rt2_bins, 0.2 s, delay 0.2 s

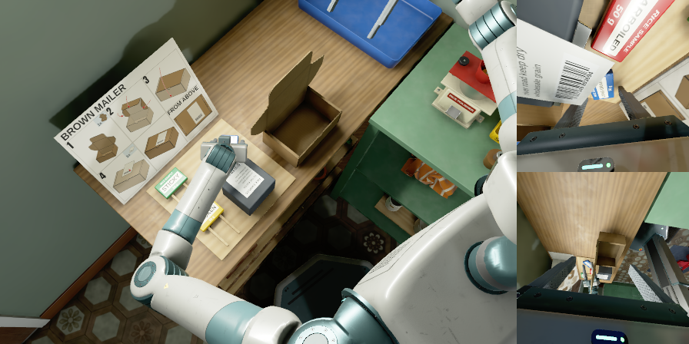R 673 -396 1152, -12 56 -82, -98 -20 0, 128. L 680 34 882, 44 -37 -82, 64 77 0, 74. Base. Camera 187 300 2069, 28 -22 -93, -60 -80 1

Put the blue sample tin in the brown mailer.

0 128 128 128 128 128 128 0 128 128 128 128 128 128 108 128 128 128
